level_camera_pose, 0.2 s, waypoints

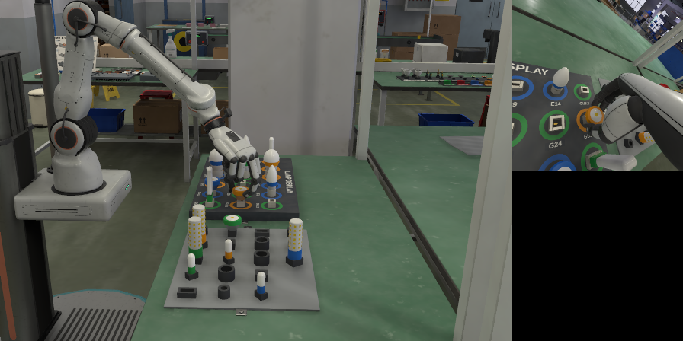R -40 583 1546, 0 100 -1, 81 -1 -58, 41, tips 21 35 177, 34 97 178, 8 97 178, -15 61 80, -31 60 72. Base. Camera 662, 0 32 95, 100 -1 0
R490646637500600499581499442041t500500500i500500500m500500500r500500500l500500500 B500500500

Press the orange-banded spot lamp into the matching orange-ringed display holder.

R490646637500600499581500442026t502525494i498487497m500487496l501500500
